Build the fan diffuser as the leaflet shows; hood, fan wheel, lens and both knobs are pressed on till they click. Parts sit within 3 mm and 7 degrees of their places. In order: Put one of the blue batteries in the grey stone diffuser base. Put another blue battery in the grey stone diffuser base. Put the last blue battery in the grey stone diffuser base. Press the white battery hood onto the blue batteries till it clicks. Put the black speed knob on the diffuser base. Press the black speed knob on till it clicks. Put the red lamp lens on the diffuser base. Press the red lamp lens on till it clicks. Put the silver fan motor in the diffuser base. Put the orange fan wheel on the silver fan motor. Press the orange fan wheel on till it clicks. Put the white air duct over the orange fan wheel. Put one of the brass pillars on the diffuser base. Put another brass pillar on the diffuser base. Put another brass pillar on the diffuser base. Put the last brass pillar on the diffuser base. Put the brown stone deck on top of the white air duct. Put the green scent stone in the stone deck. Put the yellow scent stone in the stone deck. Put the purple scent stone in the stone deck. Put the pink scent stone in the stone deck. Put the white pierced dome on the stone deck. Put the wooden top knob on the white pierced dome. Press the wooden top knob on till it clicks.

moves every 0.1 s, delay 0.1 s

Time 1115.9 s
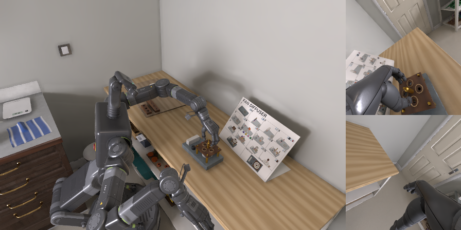C537 R519714367500600500587500451096t515488623i521606624m504606625r487607622l472604602e434708360 L546724491500600500429500571045t515483625i523423625m506423626r490459563l478460557e481684570

L488474518500499499500r500500502
L479484535500497499500
L470499548500496500500e478495550
L466507556500496501500l501501501e472500556
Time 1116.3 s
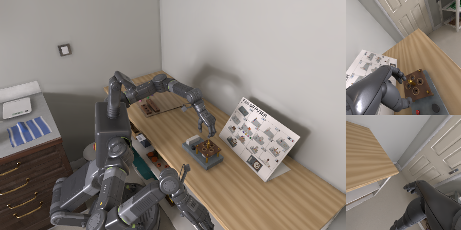C537 R519714367500600500587500451096t515488623i521606624m504606625r487607622l472604602e434708360 L540716501501600500428500569046t515484625i523423625m506422625r490459565l478460559e477679577

L466508555500496501500e469505553
L466509555500496501500e465506550
L466509555500496500500
L465509556500496500500
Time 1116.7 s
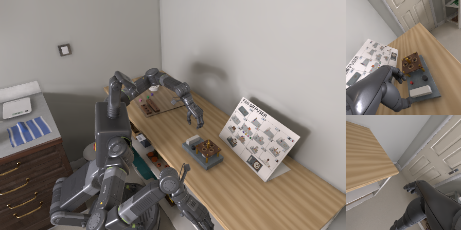C537 R519714367500600500587500451096t515488623i521606624m504606625r487607622l472604602e434708360 L526720524500600500423500564046t515484625i523423625m506422625r490459566l479461560e464681601

L465509556500496501500
L466508555500496501500e451512536
L467508555500496501500e447511532
L466509556501496501500e444512528
